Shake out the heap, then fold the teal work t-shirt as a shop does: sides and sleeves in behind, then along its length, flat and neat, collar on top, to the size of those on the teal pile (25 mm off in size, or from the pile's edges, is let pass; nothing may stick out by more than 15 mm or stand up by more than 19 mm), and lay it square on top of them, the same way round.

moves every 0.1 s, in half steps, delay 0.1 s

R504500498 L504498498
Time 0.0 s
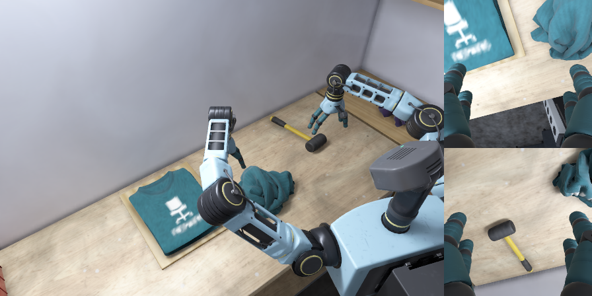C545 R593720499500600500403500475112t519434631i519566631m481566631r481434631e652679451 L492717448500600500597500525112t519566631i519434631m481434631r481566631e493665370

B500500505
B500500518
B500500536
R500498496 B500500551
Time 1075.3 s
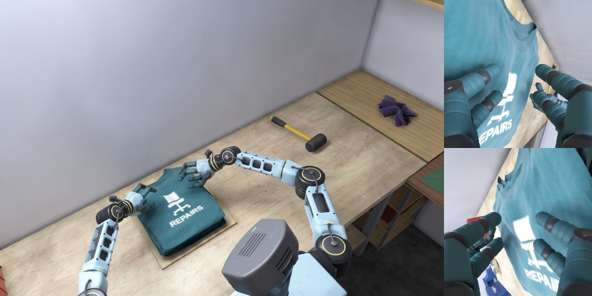C545 R452758469416555498554584501037t519474631i519527631m481527631r481474631e565725431 L418757448535554576522416550037t518527631i519473631m481473632r481527632e408723329

R501526497 L501528497
R501528497 L501532497
R503530497 L503534497
R503528497 L503532497
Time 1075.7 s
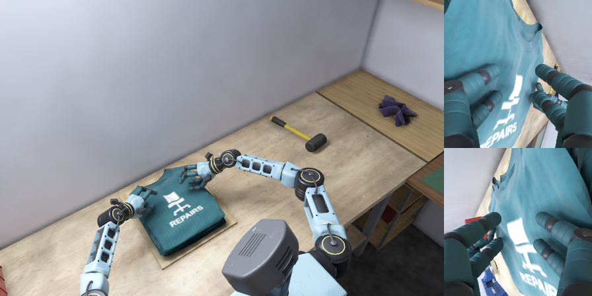C545 R452762469416554498554584501037t519474631i519527631m481527631r481474631e564727430 L418762448535554577522416550037t518527631i519473631m481473632r481527632e408725329

R503526497 L503528497
R501520497 L501522497
R501514497 L501516497
L502510499
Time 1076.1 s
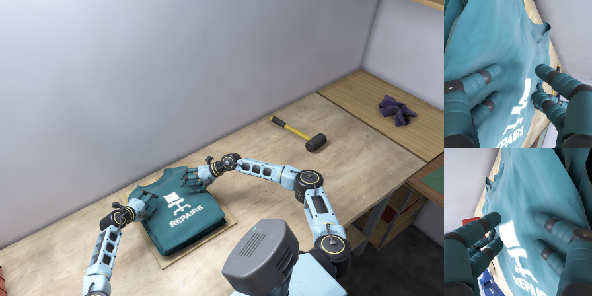C545 R452767469416554498554584501037t519474631i519527631m481527631r481474631e564730430 L418767448535554577522416550036t518527631i519475631m481473632r481527632e409728330

Rm500500501 Li500497501m500499500
R500502500 Li500496501
R500502500 Li500495501m500498500
hold
Rm500501500 Li500494501m500498500
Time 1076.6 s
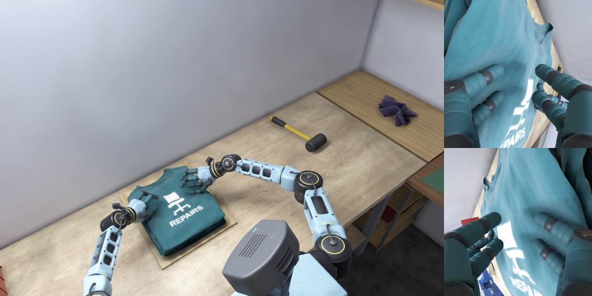C545 R452768469416555498555584501036t519474631i519526631m481526631r481474631e564730430 L418768448534555576522416550034t518527631i519476631m481475631r481527632e409728330

Li500493501
R499496498m500502500 L502500499m500497500
R499492498 L501496497i500493501
R499484498 L501488497i500493501m500496500
R502476499 L501480497i500493501
R501468497 L501470497
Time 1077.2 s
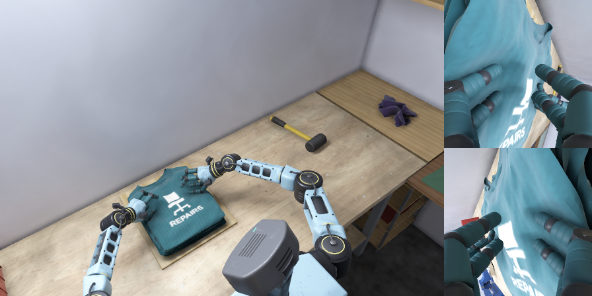C545 R452767469416555498555584501036t519474631i519526631m481527631r481474631e564730430 L418767448534555576522416550036t518527631i519474631m481474631r481527632e409728330

R501464497501498502500 L501464497
R500464496m500499500 L501464497m500500499
R501468497t500498500i500502500m500501500r500498500 L501468497t500501500i500501500m500501500r500502500
R503474501500500500500 L498474496501498502500i500503500
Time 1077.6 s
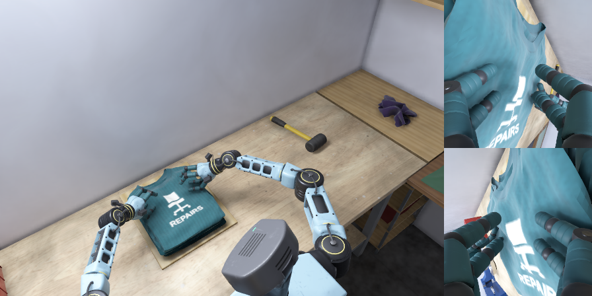C545 R452762469416554498554584502036t519474631i519526631m481527631r481474631e564728430 L418762448535554576522416550042t518527631i519469632m481471631r481527632e408726329

R504478505500504500500t500497500i500503500m500503500r500497500 L494480496501496502500t500503500i500502500m500499501r500503500
R509480511500506500500m500502500 L486482493503494501500
R514482516501506502500t500497500i500503500m500503500r500497500 L478482490502494499500t500503500i500499500m500497500r500503500
R521484526501508502500 L467484486502494499500
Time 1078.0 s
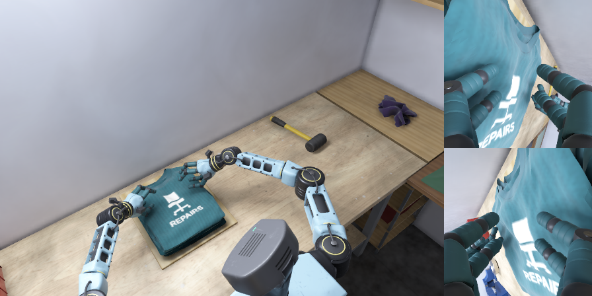C545 R453758470416554499554584501041t519471631i519529631m481529631r481471631e565726431 L417759448533554577522416550042t518529631i519470632m481471631r481529632e408724329

R524484533501508502500t500497500i500503500m500503500r500497500 L459484483500494500500t500503500i500497500m500497500r500503500
R530486541500508500500 L450486481500492500500
R534486546500506500500t500497500i500503500m500504500r500496500 L442488478500492500500t500503500i500496500m500497500r500503500
R539488552500506500500i500503500m500503500r500497500 L434488475502492499500m500497500
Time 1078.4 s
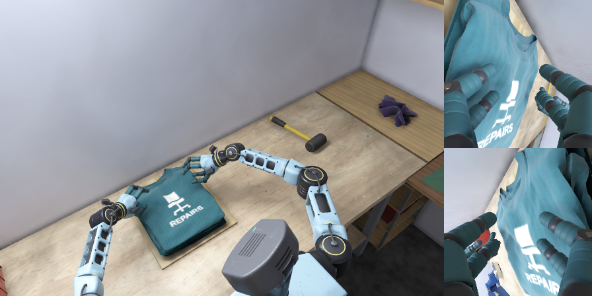C545 R456756475416554502553584499047t519468631i519531631m481531631r481469631e567725431 L410756446530554579520416550047t518532631i519469632m481469631r481532631e406723326

R542490558501506502500t500497500i500504500m500504500r500496500 L427490474502494499500t500503500i500497500m500496500r500504500
R546492562501508502500 L421492472502494499500
R547494564501508502500t500497500i500503500m500503500r500497500 L417492472502494499500t500503500i500497500m500497500r500503500
R546494562500508500500 L419494473500494500500
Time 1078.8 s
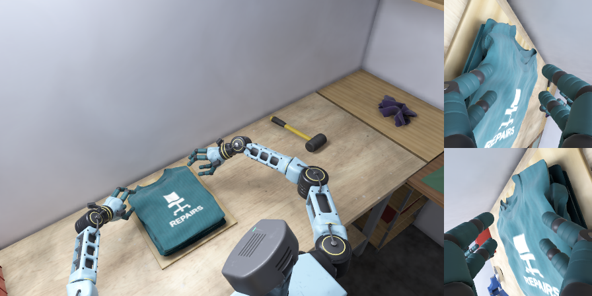C545 R463754485415553505553585497053t519465631i519535631m481535631r481465631e567725431 L398754442527553580517415550053t518535631i519466632m481465631r481535631e405724324

R541496556500506500500 L429496475500494500500r500502500
R533498542 L447498480m500499500
R522500529 L465498485501496502500
R514498516 L481498491
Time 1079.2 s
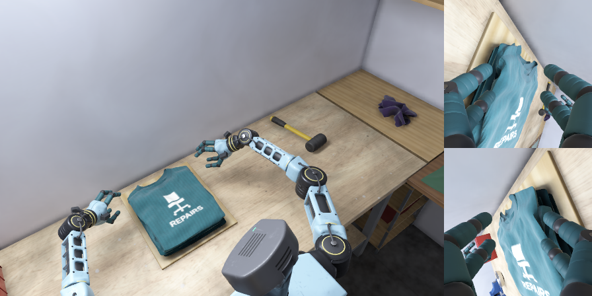C545 R470754495416553508553585495057t519463631i519536631m481537631r481464631e565725431 L385754439525553581515415551057t518537631i519464632m481464631r481537631e406724324

R506498504500502500500
hold
hold
hold
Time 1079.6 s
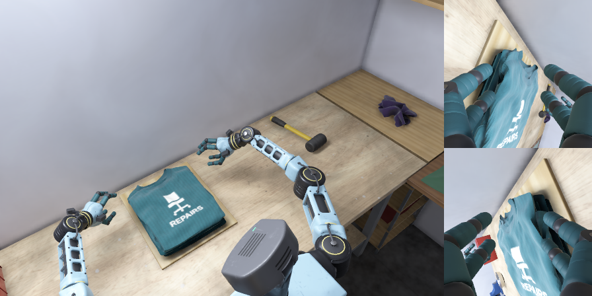C545 R471753497416553509553585494057t519463631i519536631m481537631r481463631e564725431 L383754438524553581515415551057t518537631i519463632m481463631r481537631e406724325

R501498497502500499500t500499500i500501500m500501500r500499500 Lm500499500
R501496497504500498500t500498500i500502500m500502500r500498500 L503498497499500503500t500502500i500498500m500498500r500501500
R503494497507498497500 L503494497499502507500
R502492495511498495500t500498500i500503500m500503500r500497500 L505492496499502512500t500503500i500497500m500497500r500503500
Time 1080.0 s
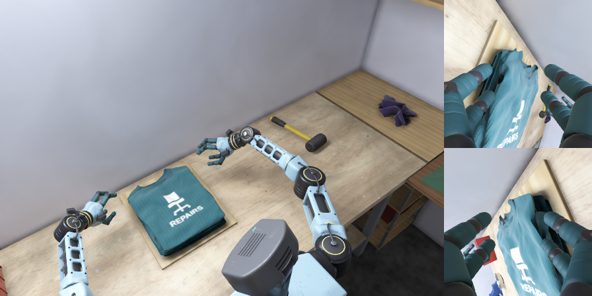C545 R471753497416553510553585495059t519462631i519537631m481537631r481463631e564725431 L383754438523553581516415551058t518538631i519463632m481463631r481537631e406724325

R504490494515496493500m500502500r500498500 L505490496498502514500m500498500
R503488492517496490500t500497500i500504500m500503500r500497500 L506488495498504519500t500503500i500497500m500497500r500504500e498478496
R503484492521496488500i500503500 L506484495496504524500e498474496
R502482490522496486500t500496500i500504500m500504500r500496500 L508482494495504527500t500503500i500496500m500496500r500504500
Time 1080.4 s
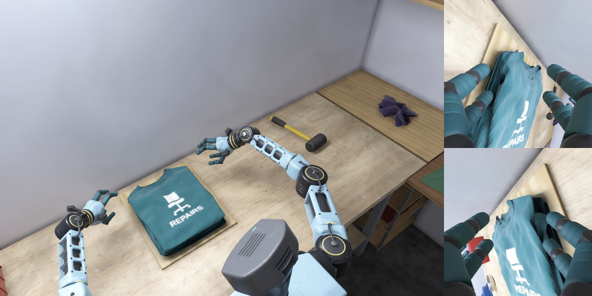C545 R472752497418556512557582503064t519460631i519540631m481540631r481460631e566724431 L383752438520556580524418551064t518540631i519460632m481460631r481540631e405722324

R502480490524494485500 L508480494495504528500
R502480490526494484500t500496500i500504500m500504500r500496500 L510478493495506528500t500504500i500496500m500496500r500504500
R501478488526494486500m500503500r500497500e506472499 L510478493494506529500m500497500
R500478487526494486500t500496500i500504500m500504500r500496500 L513476494494506529500t500504500i500496500m500496500r500504500
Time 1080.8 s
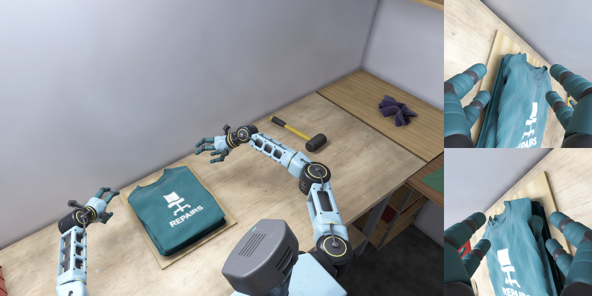C545 R472749496423561518564575516072t519456631i519544631m481544631r481457631e568720431 L384749437513561578539424552071t518544631i519457632m481457631r481544631e404718321

R500476485526494486500 L513476494494506529500
R502478486526494484500t500496500i500504500m500504500r500496500 L515478495496506530500t500504500i500495500m500496500r500504500
R500476485526496484500 L515476495495506528500
R500476485526494484500t500496500i500504500m500504500r500496500 L515476495495506528500t500504500i500496500m500496500r500504500
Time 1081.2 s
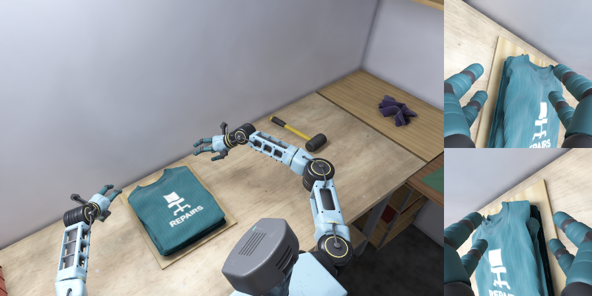C545 R472746494428565525569566529079t519452631i519548631m481547631r481453631e570716431 L386746436504564576553434553079t518548631i519453632m481453631r481547632e404713320

R499474483526494486500 L515474495494506529500
R499474483525494487500t500496500i500504500m500505500r500495500 L515474495494504529500t500504500i500496500m500495500r500504500
R499474483520496486500 L515472495494504525500
R496474482514496487500t500496500i500504500m500505500r500495500 L518472496493504519500t500504500i500495500m500495500r500504500
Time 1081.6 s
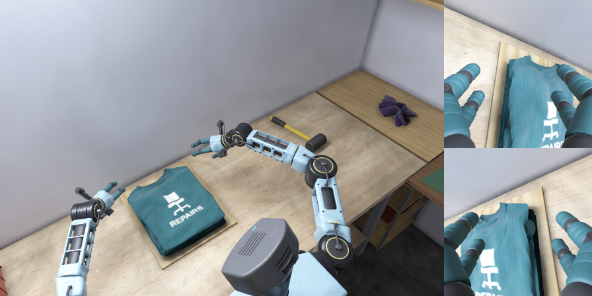C545 R471742492433566533573555540087t519448631i519551631m481551631r481449631e572712430 L388742436495567574565445553087t518552631i519449632m481449631r481551632e404708319

R493472479508496490500 L522474499492506512500
R487470475505496491500t500496500i500505500m500504500r500496500 L527472501491506509500t500504500i500496500m500496500r500505500
R482470471502496490500 L530470504491504509500i500497499r500504499
R479468468502496490500t500496500i500505500m500504500r500496500 L536468506490504507500t500504499i500496499m500496499r500505499
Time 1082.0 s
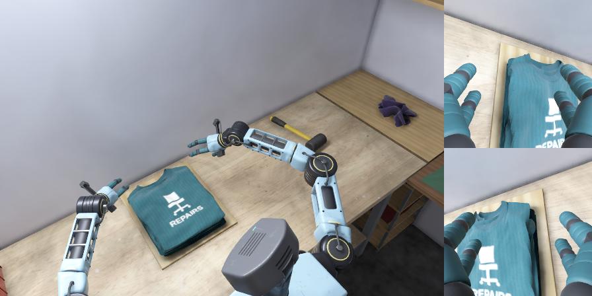C545 R470738489436569535576548544096t519444631i519555631m481556631r481444631e571708430 L391738436492570571570453553095t518556631i519444632m481444631r481555632e405705320

R476466463502496490500 L538468507490504507500t500502500m500497500
R471466461502496490500t500497500i500504500m500504500r500496500 L544466509492504506500t500504500i500496500m500496500r500504500
R467464458502496490500t500498500 L546466510492504506500
R464464455502494490500t500497500i500504500m500504500r500496500 L550464512492504506500t500504500i500496500m500496500r500504500
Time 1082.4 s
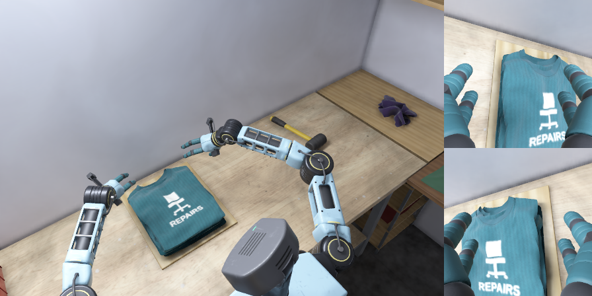C545 R465732483440572534577543547104t519440631i519560631m481560631r481440631e567705429 L398733437491573568573459554104t518560631i519440631m481440631r481560631e408701323

R462462451503496492500 L552464513490504507500i500497500
R461464449503496492500t500497500i500503500m500503500r500496500 L553464515490504507500t500503500i500496500m500496500r500503500
R462464451503496492500m500502500e453468484 L553466515492504506500r500502500
R464468455501496493500t500497500i500502500m500502500r500498500 L548468513492504506500t500502500i500498500m500498500r500503500
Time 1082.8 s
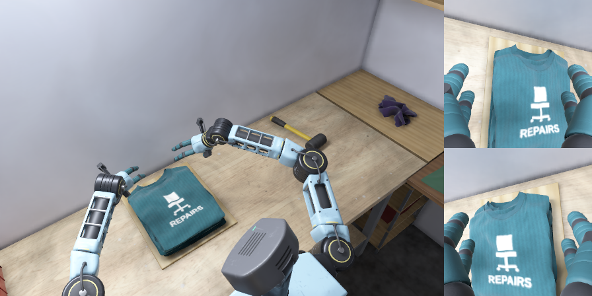C545 R459727475443575534578538549112t519436631i519564631m481564631r481436631e561700428 L406727440490576564576465555112t518564631i519436631m481436631r481564631e411696327

R469472461501496493500m500502500r500499500 L543472511494504505500i500499500m500499500r500502500
R476476467r500499500 L535478508t500501500i500499500m500499500
R485484476i500501500 L527484505497502503500
R491488484 L517488503
